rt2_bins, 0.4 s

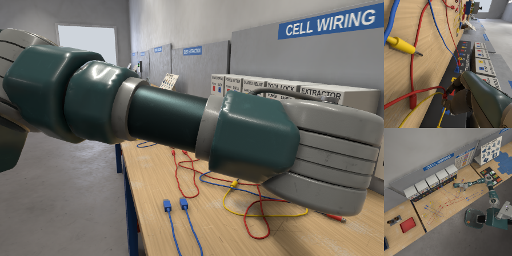R 605 -403 67, 57 -58 -58, 72 70 1, 1, tips 15 35 125, 16 57 126, 7 46 62, -11 43 55, -22 42 50. Base. Camera -126 -492 339, 86 43 -25, 45 -89 1

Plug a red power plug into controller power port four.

0 181 133 127 133 134 129 255 128 131 126 129 126 127 128 128 128 128 128 128 128 128 128 128 128 128
